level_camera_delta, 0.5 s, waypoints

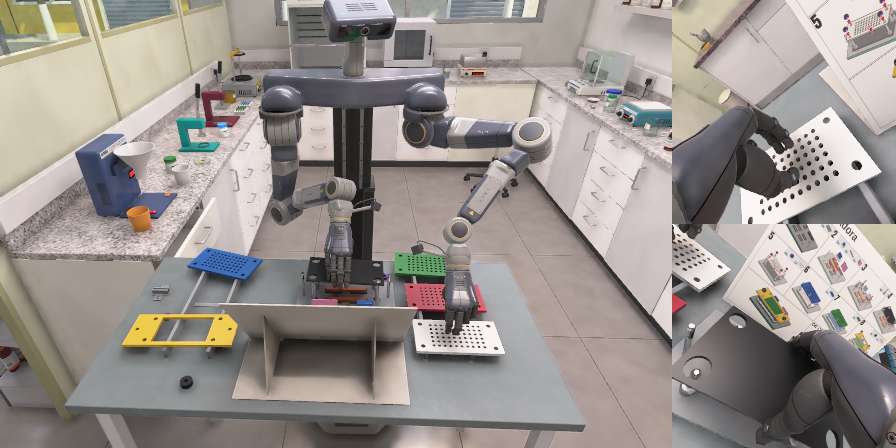R 14 744 947, 0 100 -5, -5 -5 -100, 96, tips 14 -13 122, 21 111 122, 4 107 125, -12 109 121, -27 100 105. L 277 777 769, 0 100 -5, 6 5 100, 24, tips 15 -27 124, 23 -66 126, 6 -67 125, -10 -40 66, -21 -39 59. Base. Camera 854, -1 52 85, 100 2 0

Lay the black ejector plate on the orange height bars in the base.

R500524500502499495496t499526504i500483505m501491501r501493502l499502498 L500500500500500500499t500500500i500499500m500499500r500500500l500500500 B500500500
